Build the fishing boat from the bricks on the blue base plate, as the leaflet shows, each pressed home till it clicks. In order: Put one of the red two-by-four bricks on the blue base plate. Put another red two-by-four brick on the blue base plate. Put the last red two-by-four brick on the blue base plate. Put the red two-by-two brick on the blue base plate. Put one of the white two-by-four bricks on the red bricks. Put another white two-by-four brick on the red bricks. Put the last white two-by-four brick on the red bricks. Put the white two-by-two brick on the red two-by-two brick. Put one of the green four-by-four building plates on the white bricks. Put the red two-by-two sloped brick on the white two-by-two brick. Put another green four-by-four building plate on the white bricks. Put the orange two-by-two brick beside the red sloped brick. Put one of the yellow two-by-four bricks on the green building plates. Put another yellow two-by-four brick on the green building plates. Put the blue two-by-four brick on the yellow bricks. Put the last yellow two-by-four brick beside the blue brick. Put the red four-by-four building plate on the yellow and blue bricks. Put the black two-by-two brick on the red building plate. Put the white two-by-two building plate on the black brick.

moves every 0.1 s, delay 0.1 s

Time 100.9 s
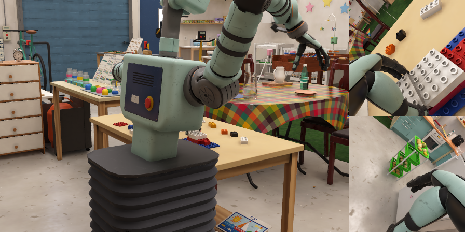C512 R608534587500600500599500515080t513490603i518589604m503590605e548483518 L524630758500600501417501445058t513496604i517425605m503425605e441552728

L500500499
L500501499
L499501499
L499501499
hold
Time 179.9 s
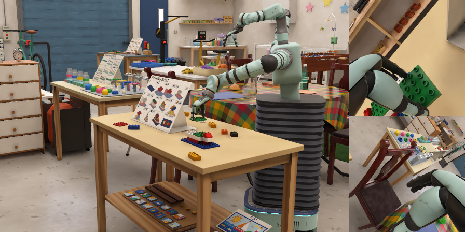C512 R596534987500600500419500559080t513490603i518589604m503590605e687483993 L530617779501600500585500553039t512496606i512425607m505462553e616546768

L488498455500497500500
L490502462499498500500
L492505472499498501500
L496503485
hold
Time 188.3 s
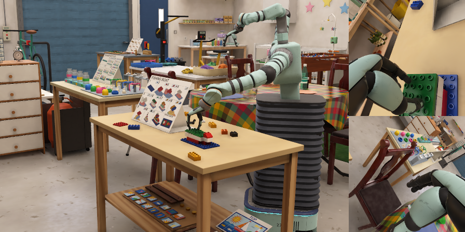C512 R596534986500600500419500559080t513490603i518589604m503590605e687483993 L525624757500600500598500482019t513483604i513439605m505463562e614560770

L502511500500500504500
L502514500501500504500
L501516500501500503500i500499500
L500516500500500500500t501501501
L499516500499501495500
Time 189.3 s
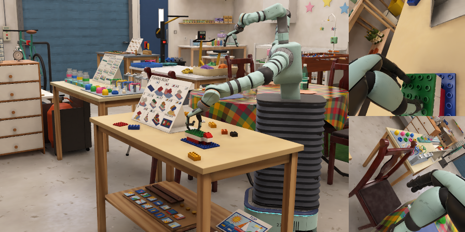C512 R597534988500600500419500559080t513490603i518589604m503590605e687483993 L524626758504600499598496482021t512485605i512439604m505463562e611562772

L504517499502500507500i501497502
hold
L500518499500501499500t503501501
L499518500499501496500t504502501
L499518500499500495500i500501500
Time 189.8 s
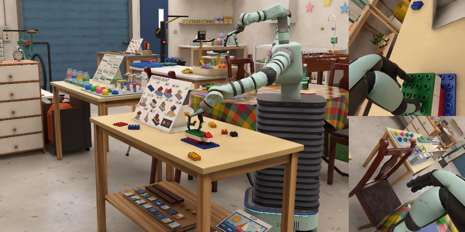C512 R598534988500600500419500559080t513490603i518589604m503590605e687483993 L525626758497600500598503482020t511483604i513436606m505463562e614563771

L500518499500500497500t504502501
L502516499500500499500i500499500e500503500
L502511499e503499499
L501504499501500499500t505501500e504497499
L501495499501500500500
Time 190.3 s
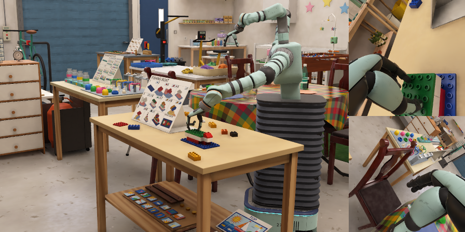C512 R597534987500600500419500559080t513490603i518589604m503590605e687483993 L525626758500600499598500482021t512484605i513437605m505463562e613561771

L501490499
Lt501500500
L503494502t498499500
Lt497499500i500501500
hold
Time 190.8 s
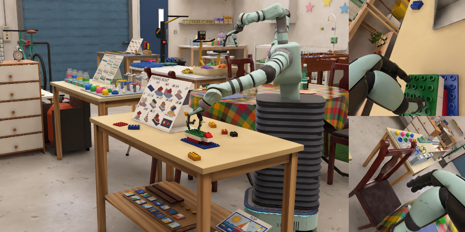C512 R596534986500600500419500559080t513490603i518589604m503590605e687483993 L525624757500600500598500482022t516485605i513437606m505463562e614559769

L500497500t498500500
L500495500
L501491501
L502487501
L502489501
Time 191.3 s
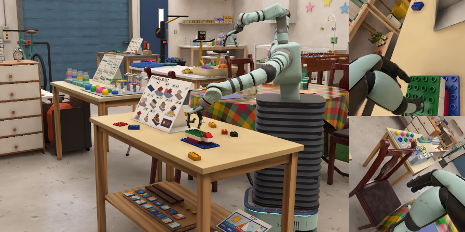C512 R596534986500600500419500559080t513490603i518589604m503590605e687483993 L525622757500600500598500482021t513484605i513438606m505463562e615557769

L502494501
hold
hold
Li500499500
Lt500503501i500496501m500500504
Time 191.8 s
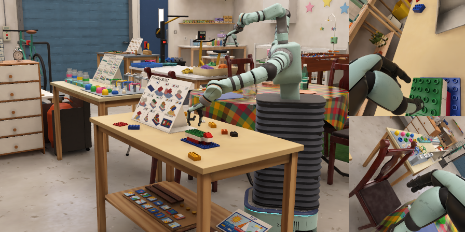C512 R596534986500600500419500559080t513490603i518589604m503590605e687483993 L525620757500600500598500482021t513484605i513438606m505463562e615556769

Lt500511501i501487501m499498517
Lt500520500i503480500m498481535
Lt500522498i504481498m498454537
Lt500517498i504486498m499455525
Lm500469509
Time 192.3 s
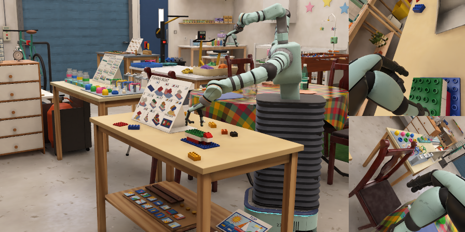C512 R596534986500600500419500559080t513490603i518589604m503590605e687483993 L525620757500600500598500482056t513501605i516418606m504447597e615556769

Li501496499m500483500
hold
Lm500495499
hold
hold
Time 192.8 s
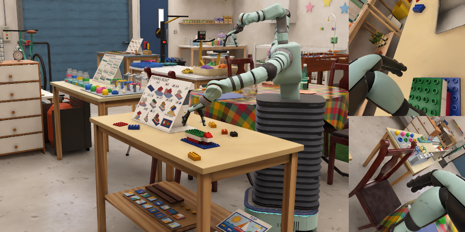C512 R596534986500600500419500559080t513490603i518589604m503590605e687483993 L525620757500600500598500482080t513510603i518411604m503411605e615556769

hold
L504494510500499500500t500491501i500506501m500504500
L508490522500498500500t500486501i500512501m500509500
L513491533500497500500t500485501i500514501m500512500
L517495540500496500500t500493500i500510500m500512500
L521499543500496500500t500496500m500505500
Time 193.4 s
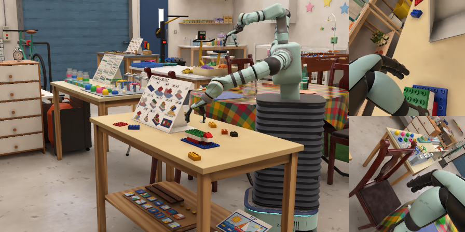C512 R596534986500600500419500559080t513490603i518589604m503590605e687483993 L529618768500600500599500486062t513497604i518424605m503421605e619549766

L524505542500496500500m500505500
L528512536501496500500i500501500
L532518530501496500500
L536520524501496499500
L540518519500496500500
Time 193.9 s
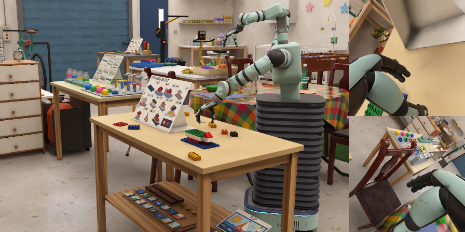C512 R596534987500600500419500559080t513490603i518589604m503590605e687483993 L541623786499600499600501493055t513494604i518427605m503427605e624539765

L543512514500496500500
L543506511501496500500
L538503508500496500500
L529501505500497499500
L516500503
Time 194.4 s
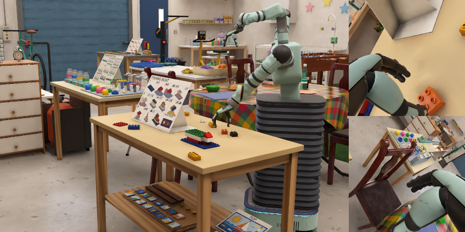C512 R596534987500600500419500559080t513490603i518589604m503590605e687483993 L563630794499600499600501501054t513494604i518427605m503427605e630534764

hold
hold
hold
hold
hold
L501498500
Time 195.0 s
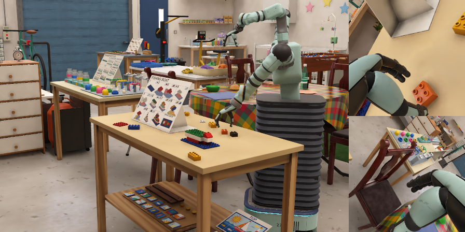C512 R596534987500600500419500559080t513490603i518589604m503590605e687483993 L567630794500600500600500502054t513494604i518427605m503427605e630532764

L501498499
hold
hold
hold
L501502502500499501500t500494500i500505500m500505500
L500506503500498501500
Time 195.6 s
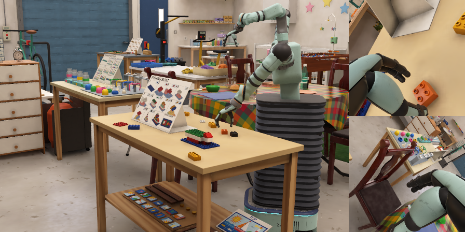C512 R596534987500600500419500559080t513490603i518589604m503590605e687483993 L567630794500600500600500502054t513494604i518427605m503427605e630532764

L500507502i500505500m500505500
L501507501t500495500i500505500m500505500
L501508501t500496500i500505500m500505500
L501507500t500496500i500505500m500505500
L501504500t500496500i500505500m500505500
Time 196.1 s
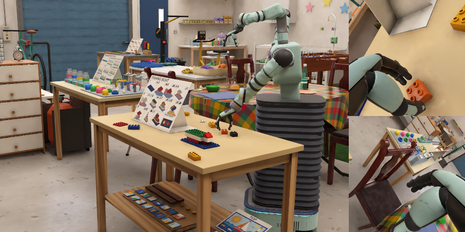C512 R596534987500600500419500559080t513490603i518589604m503590605e687483993 L567634795500600500600500503041t513488604i518434605m503434605e632540762

L501501500t500496500i500505500m500505500
L501500500t500496500i500505500m500505500
L501500501t500496500i500505500m500505500
L501500501t500501500i500501500m500501500
L502498500t501493499i500504499m500502499
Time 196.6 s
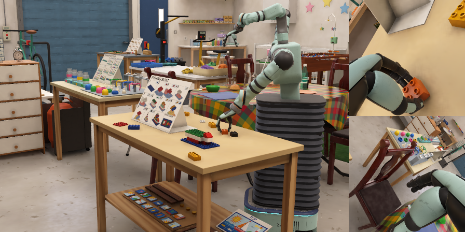C512 R596534987500600500419500559080t513490603i518589604m503590605e687483993 L567637795500600500600500503029t513483604i518441606m503441605e633542762

L501487500t501485497i500508498m500504499
L499473497t502480495i500511497m500505498
L491469486500497500500t501482495m500506498
L482471474500493500500t501481495i499513496m500508497
L475478465500489500500
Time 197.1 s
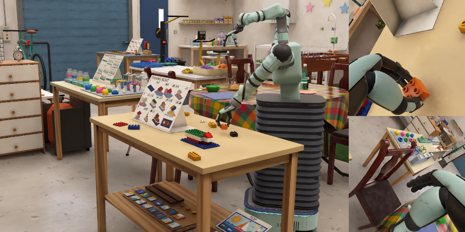C512 R596534987500600500419500559080t513490603i518589604m503590605e687483993 L565628792500600500600500505026t513481604i518442605m503442605e630530765

L472485460500486500500
L473483458500485501500m501507498
L475479457500484501500
L476481456499484500500
L476486456499484500500
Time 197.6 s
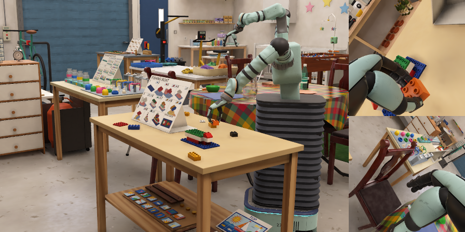C512 R596534986500600500419500559080t513490603i518589604m503590605e687483993 L552619772499600501596500528026t513481604i517442605m503442605e628525766

L477493455499484500500
L478499455500485500500
L482503462500489500500
L487505472499494500500
L493503485498497501500
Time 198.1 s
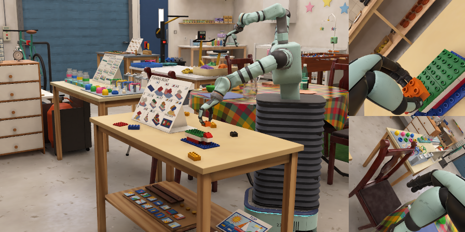C512 R596534986500600500419500559080t513490603i518589604m503590605e687483993 L538615746500600502583499555026t513481604i517443605m504442605e626542764

hold
L501499501499500500500
hold
hold
hold
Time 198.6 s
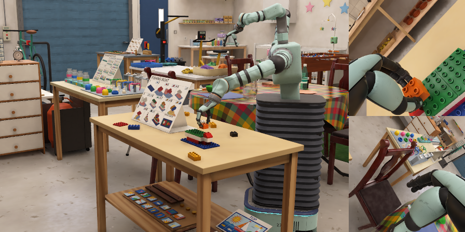C512 R596534987500600500419500559080t513490603i518589604m503590605e687483993 L536616742500600500582500557026t513481604i517443605m504442605e624547764

hold
L501502500499501500500
L500506499499502500500
L500505499
L501504499
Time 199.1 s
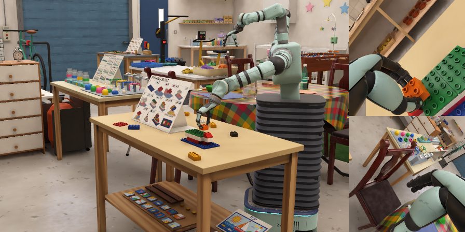C512 R596534987500600500419500559080t513490603i518589604m503590605e687483993 L535618742500600499583500556026t513481604i517443605m504442605e624548765

L502505500
L502506500
L502505499
L502502499
hold
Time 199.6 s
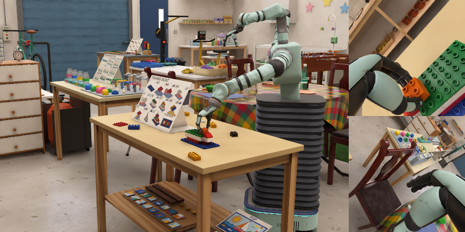C512 R596534986500600500419500559080t513490603i518589604m503590605e687483993 L535622741500600499583500556026t513481604i517443605m504442605e623551765

hold
L501498501
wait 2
L501499501
L500500501499500500500
L500500501
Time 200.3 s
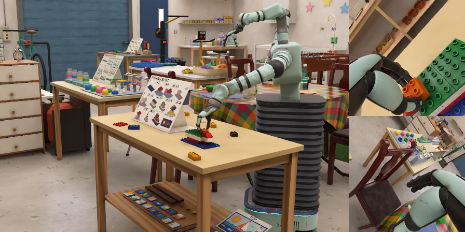C512 R596534986500600500419500559080t513490603i518589604m503590605e687483993 L535623741500600499583501556026t513481604i517443605m504442605e623552765

L501500501
L502500501
hold
hold
L501502500t503477493i500515496m500509497
L501505501t504466486i500522492m500513496
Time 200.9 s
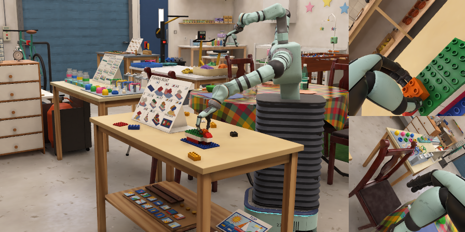C512 R596534987500600500419500559080t513490603i518589604m503590605e687483993 L535623741500600499583501556026t512481604i517443605m504442605e623552765

L501506501t505463484i499524491m500513495
L501508500t505463483i498525490m500514495
L501510500
L501510500
hold
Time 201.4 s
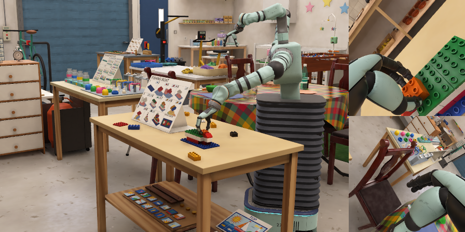C512 R597534987500600500419500559080t513490603i518589604m503590605e687483993 L535624741500600498583501556025t513480604i523443605m503443605e623554765

hold
hold
L501507502t501480494i494513496m500507498
L501505502t500499500i499500500m500500501
L501503501t500501500i501499500m500499500
L501501500t501501500i502499500m500499500
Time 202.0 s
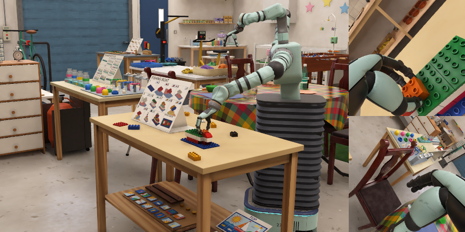C512 R597534987500600500419500559080t513490603i518589604m503590605e687483993 L535625741500600498583501556026t513481604i524443605m503443605e623554765

L501498500t501501500i502499500m500498500
L501497501t500501500i501497500m500497500
L501496501t500506500i499491500m500492500
L501496501t499512500i495486500m500487500
L501496501t499515500i496484500m500483500
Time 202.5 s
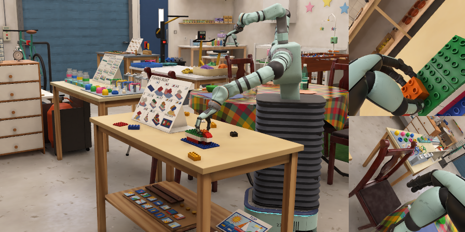C512 R596534987500600500419500559080t513490603i518589604m503590605e687483993 L535625741500600499583501556034t514486604i526439605m503438605e623553765

L501494501t499516500i495483500m501482500
L502486503500502500500t500516499i496486500m501482500
L503478507500505500500i496490500
L505480516500511500500i498493499
L508487525500516500500
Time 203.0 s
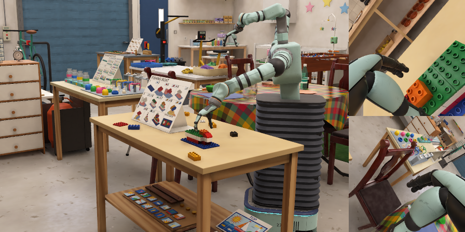C512 R596534986500600500419500559080t513490603i518589604m503590605e687483993 L536620742500600499585501553080t513509604i519414605m504412606e624549764

L509492530500518500500i499498499
L508494531501518500500
L508495532501518500500
L509497532501518500500
L509498532501519500500
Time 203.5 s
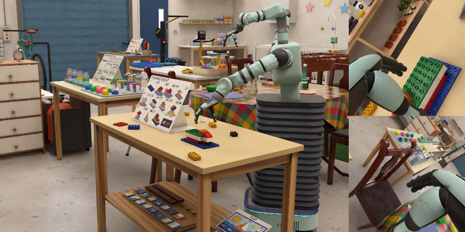C512 R596534986500600500419500559080t513490603i518589604m503590605e687483993 L539616757499600498597501523080t513510603i518411604m504410606e628538764

L508498531500519500500
L508500531500519500500
L508502532501518499500
L508504532501518499500
L508504531501519500500
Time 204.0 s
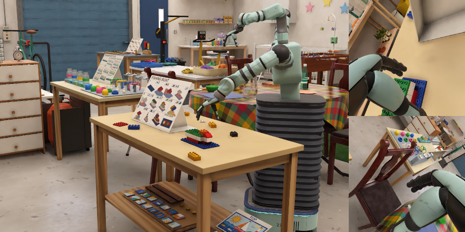C512 R596534987500600500419500559080t513490603i518589604m503590605e687483993 L543616774499600499599501488080t513510603i518411604m504410606e628534764

L508504530501519500500
L507505531500518500500
L507505531500518500500
L507505531501518500500
L507505531501518500500
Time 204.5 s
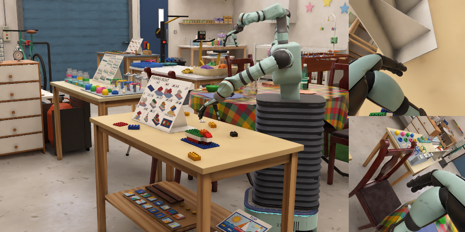C512 R596534987500600500419500559080t513490603i518589604m503590605e687483993 L547620791499600499589500454080t513510603i518411604m504410606e629542763

L507505531500518500500
L507505530500519500500
L507505530500518500500
L507506531500518500500
L507506531501518499500
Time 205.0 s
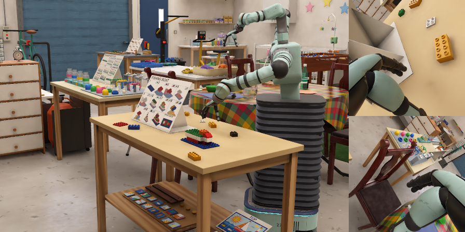C512 R596534987500600500419500559080t513490603i518589604m503590605e687483993 L550624808499600499567500426080t513510603i518411604m504410606e627553764

L506505530501518499500
L506505530500518500500
L506505530500518500500
L506505530500518500500
L507505529500517500500
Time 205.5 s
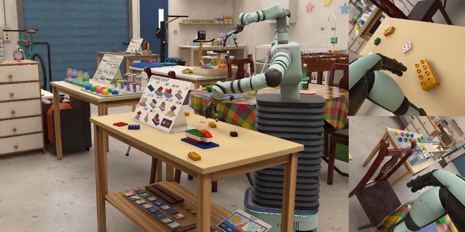C512 R596534987500600500419500559080t513490603i518589604m503590605e687483993 L553628825500600500538500407080t513510603i518411604m504410606e621564768

L506504526500515500500
L504502516500509500500
hold
hold
hold
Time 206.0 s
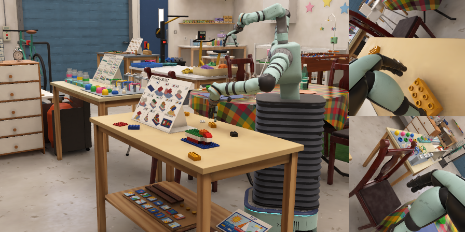C512 R596534987500600500419500559080t513490603i518589604m503590605e687483993 L555630835500600499517499401080t513510603i518411604m504410606e615570772

hold
hold
L500499500
hold
L501499500
hold
